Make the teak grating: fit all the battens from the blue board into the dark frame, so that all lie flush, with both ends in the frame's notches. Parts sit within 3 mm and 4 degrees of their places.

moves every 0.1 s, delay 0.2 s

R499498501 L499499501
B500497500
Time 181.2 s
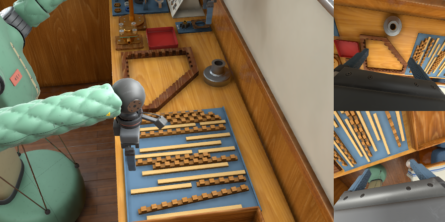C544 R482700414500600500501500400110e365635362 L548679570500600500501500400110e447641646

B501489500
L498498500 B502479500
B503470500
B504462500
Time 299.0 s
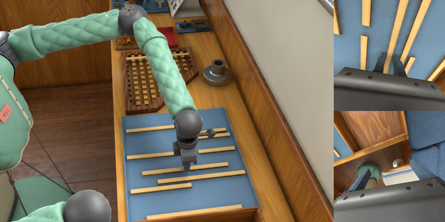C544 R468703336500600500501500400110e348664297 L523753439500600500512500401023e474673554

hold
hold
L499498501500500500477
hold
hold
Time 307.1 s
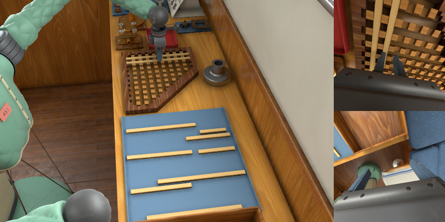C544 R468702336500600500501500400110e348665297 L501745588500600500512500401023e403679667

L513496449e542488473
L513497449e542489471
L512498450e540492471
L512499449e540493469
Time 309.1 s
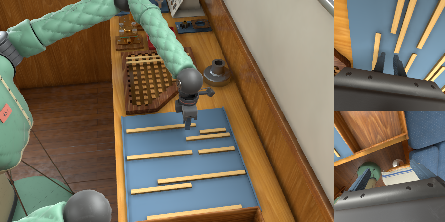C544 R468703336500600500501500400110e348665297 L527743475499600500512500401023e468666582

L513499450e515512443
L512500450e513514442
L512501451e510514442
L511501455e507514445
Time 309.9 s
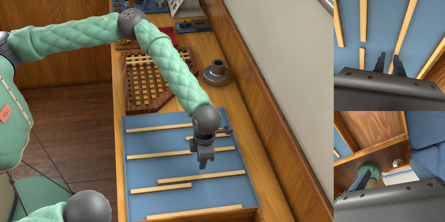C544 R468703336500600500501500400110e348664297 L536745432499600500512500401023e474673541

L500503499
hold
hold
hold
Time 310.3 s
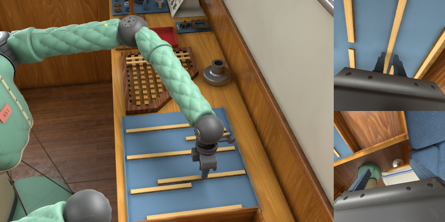C544 R468703336500600500501500400110e348664297 L537749430499600500512500401023e474675539

hold
L498498502
hold
hold
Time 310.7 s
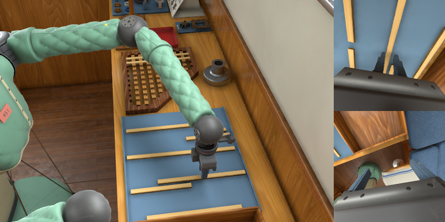C544 R468703336500600500501500400110e348664297 L537748430500600500512500401023e474675539

hold
L498503501
L498508502
L498511502
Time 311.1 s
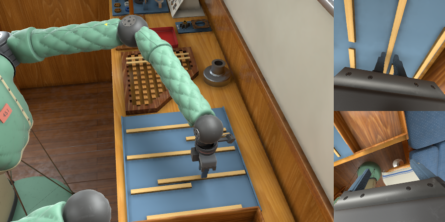C544 R468703336500600500501500400110e348665297 L537749430500600500512500401023e474675540

L498510501
L499507501
L499503501
hold
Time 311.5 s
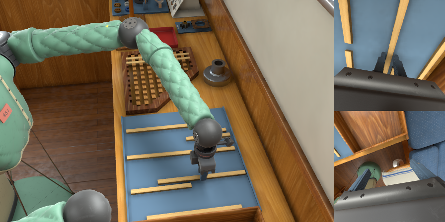C544 R468703336500600500501500400110e348664297 L537754430500600500512500401023e475678540

hold
L499499501500500499477
hold
hold
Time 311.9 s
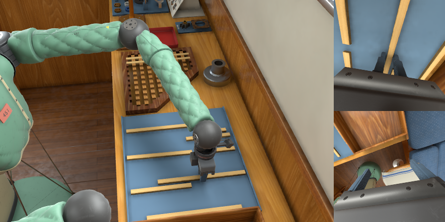C544 R468703336500600500501500400110e348665297 L536755430500600500512500401023e475678540

hold
L499497501
L499490501e500500490
L498482502e499496492
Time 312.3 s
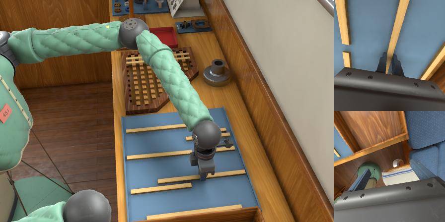C544 R468703336500600500501500400110e348665297 L537755430500600500512500401015e475678540

L496475508e498493501
L494472517e498491510
L492475532e497489524
L488482544e496491536
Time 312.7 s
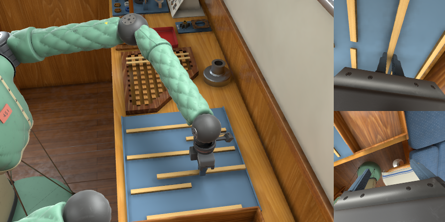C544 R468703336500600500501500400110e348665297 L535745434501600500512500401015e474672544

L486489551e495495543
L485493551500500501500e494498543
L485497552e492499544
L485498552e491501543
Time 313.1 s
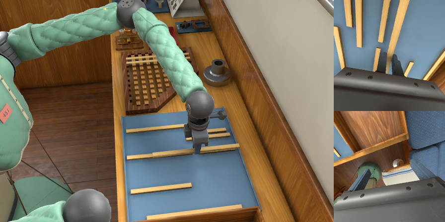C544 R468703336500600500501500400110e348665297 L531740454501600500512500401015e471667566

L485499552e489501542
L485499553e487501542
L485498553e485502543
L485499551e485503539
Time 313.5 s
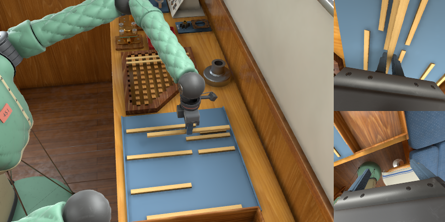C544 R468703336500600500501500400110e348665297 L525740480501600500512500401015e466665588

L485499552e483503539
L485499552e481504539
L486498552e479504539
L486498552e478505538
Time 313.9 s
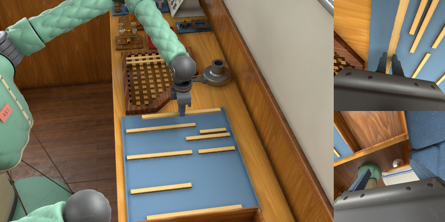C544 R468703336500600500501500400110e348665297 L520741500500600500512500401015e457665609

L485499552e477506536
L485499551e476508535
L485498552e474507534
L485498552e472507534
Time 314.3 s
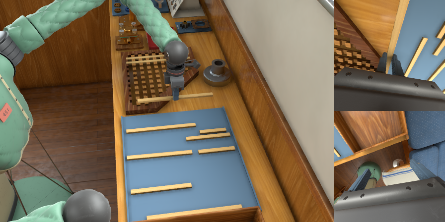C544 R468703336500600500501500400110e348665297 L515741523500600500512500401015e445666628

L485499552e472507531
L485500553e470509531
L486499552e470510529
L486498550e470510527
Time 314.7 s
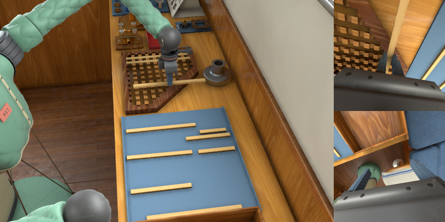C544 R468703336500600500501500400110e348665297 L509741546500600500512500401015e431669645

L485499551e469511526
L485501552e467513526
L485502551e468513523
L486504548e470512520
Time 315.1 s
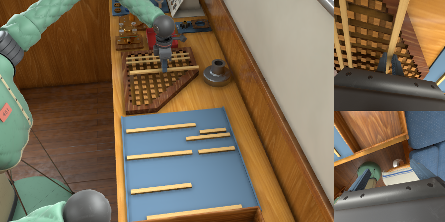C544 R468703336500600500501500400110e348665297 L504741571500600500512500401015e415674658

L489507540500499500500e476510515
L492511531
L495513518
L497513507
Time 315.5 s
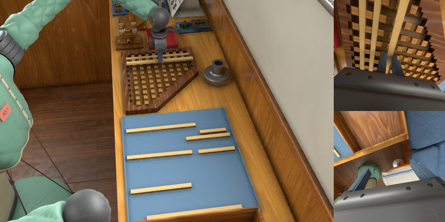C544 R468703336500600500501500400110e348665297 L500745586500600500513499401015e403679667

L498507502
L499501501
hold
hold
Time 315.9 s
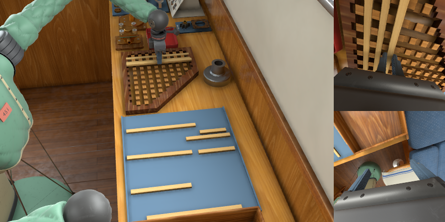C544 R468703336500600500501500400110e349665297 L500748588500600500513500401015e401681668

hold
hold
L499500500
hold
L500499500
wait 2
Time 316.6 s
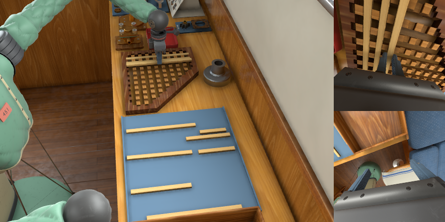C544 R468703336500600500501500400110e349665297 L500749588500600500513500401015e402681668

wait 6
L499502501
L499505501500500499500
L500505501
L500502501
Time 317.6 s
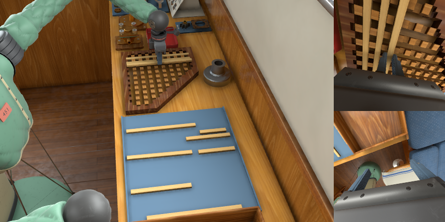C544 R468703336500600500501500400110e349665297 L500750588501600500513500401015e402681668

L498501500
L497501500
L496501500
L497501501
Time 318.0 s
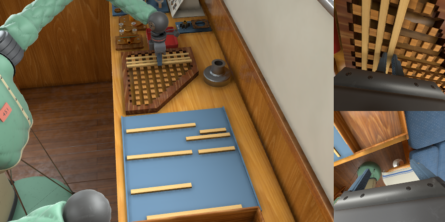C544 R468703336500600500501500400110e349665297 L500751588501600500512500401015e402682668

L499501501500500501500
L500500501
hold
L499500500
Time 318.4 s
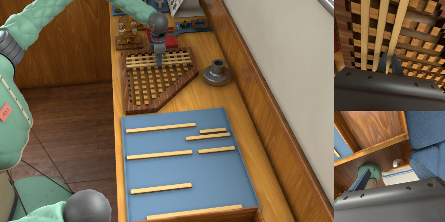C544 R468703336500600500501500400110e348665297 L500752588500600500512500401015e402682668

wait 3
L499500501500500500510
L499500501500500500508
hold
hold
